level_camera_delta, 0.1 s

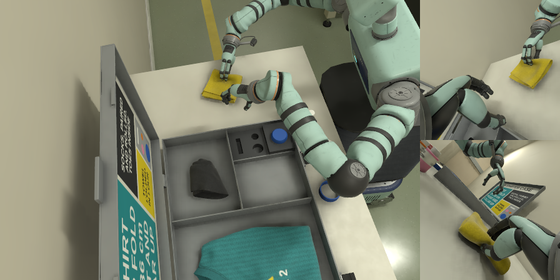R -16 1005 853, -18 83 -53, -27 -56 -78, 9, tips 14 32 103, 18 53 105, 4 53 104. L 18 886 642, -12 99 7, 89 14 -44, 47, tips 12 -10 104, 18 -69 105, 3 -70 105. Base. Camera 1024, -6 86 50, 100 7 0

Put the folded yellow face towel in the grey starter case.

R500500500500500500491t500512496i499488496m500496498 L500500500500500500501t500500500i500500500m500501500 B500500500
